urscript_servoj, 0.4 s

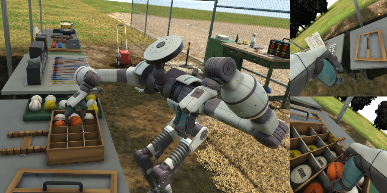R joints 114 50 -68 130 -124 92 -111, 664 -116 90, 0 0 -100, 100 8 0, 43, tips 21 15 153, 22 101 155, 9 55 79. L joints 150 95 -71 111 88 -96 22, 535 594 340, 0 1 -100, -99 -13 0, 15, tips 21 -40 154, 34 -75 155, 9 -75 155. Torso joints 258. Base. Camera 1147 1117 756, -58 -73 -36, -80 59 10
servoj([1.9926, 0.8808, -1.1905, 2.2743, -2.1702, 1.5997, -1.9426]) # right
rq_move(164) # right
set_thumb([0.021, 0.015, 0.153]) # right
set_index([0.022, 0.101, 0.155]) # right
set_middle([0.009, 0.055, 0.079]) # right
servoj([2.6205, 1.6519, -1.2347, 1.9409, 1.5395, -1.6808, 0.3884]) # left
rq_move(224) # left
set_thumb([0.021, -0.040, 0.154]) # left
set_index([0.034, -0.075, 0.155]) # left
set_middle([0.009, -0.075, 0.155]) # left
set_torso([0.258])
set_base([0.000, 0.000, 0.0000])

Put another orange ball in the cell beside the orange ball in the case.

servoj([1.9943, 0.8828, -1.1880, 2.2703, -2.1665, 1.5979, -1.9481]) # right
rq_move(196) # right
set_thumb([0.022, 0.026, 0.153]) # right
set_index([0.023, 0.090, 0.154]) # right
rq_move(223) # left
set_base([0.000, 0.000, -0.0001])
